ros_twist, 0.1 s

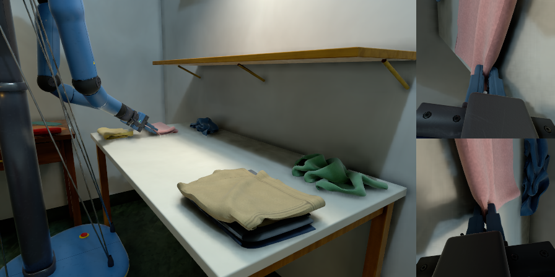R 485 91 30, 82 0 -57, 57 0 82, 9. L 484 285 31, 82 0 -57, -57 0 -82, 10. Base. Camera -36 -1271 350, 52 82 -25, 84 -54 0

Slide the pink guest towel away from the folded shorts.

right_twist: {linear: {x: 0.000, y: 0.000, z: 0.000}, angular: {x: 0.00, y: 0.00, z: 0.00}}
right_gripper: {position: 0.005}
left_twist: {linear: {x: -0.002, y: 0.000, z: -0.005}, angular: {x: 0.00, y: 0.00, z: 0.00}}
left_gripper: {position: 0.005}
cmd_vel: {linear: {x: 0.000, y: 0.000}, angular: {z: 0.00}}
